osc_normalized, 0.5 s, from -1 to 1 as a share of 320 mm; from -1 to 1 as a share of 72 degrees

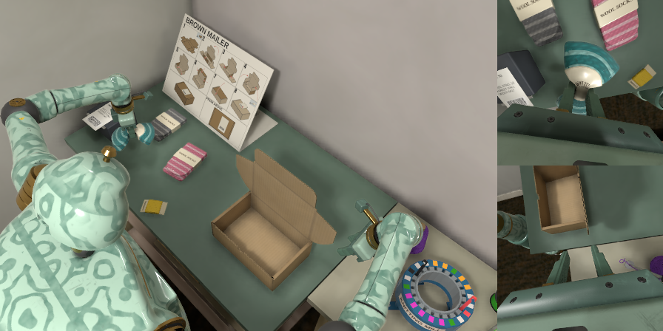R 560 -222 238, -9 46 -88, 99 12 -4, 41. L 373 568 162, 2 3 -100, -41 -91 -4, 20. Base. Camera 10 -452 1258, 41 46 -79, 75 -66 0

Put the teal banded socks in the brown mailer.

[0.000, 0.000, 0.000, 0.000, 0.000, 0.000, 0.25, 0.006, -0.051, -0.001, 0.006, -0.002, -0.037, 0.79, 0.000, 0.000, 0.000]
